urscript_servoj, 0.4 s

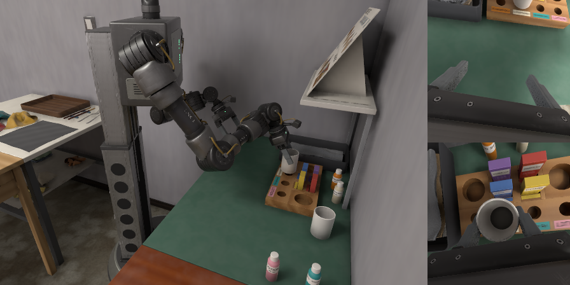R joints 32 7 -49 93 13 -96 51, 591 -99 107, 48 -15 -87, -30 -95 0, 61. L joints -13 2 -35 136 40 -81 -41, 374 88 123, 55 -35 -75, -53 -85 0, 110. Torso joints 798. Base. Camera 287 -1082 668, -1 89 -45, 100 1 1
servoj([0.5500, 0.1284, -0.8516, 1.6227, 0.2229, -1.6710, 0.8899]) # right
rq_move(113) # right
servoj([-0.2240, 0.0426, -0.6185, 2.3723, 0.6971, -1.4078, -0.7114]) # left
rq_move(0) # left
set_torso([0.798])
set_base([0.000, 0.000, 0.0000])

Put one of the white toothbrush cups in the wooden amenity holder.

servoj([0.6453, -0.0109, -0.8305, 1.3585, 0.2039, -1.5685, 0.8769]) # right
rq_move(124) # right
servoj([-0.2247, 0.0427, -0.6176, 2.3725, 0.6886, -1.4079, -0.7040]) # left
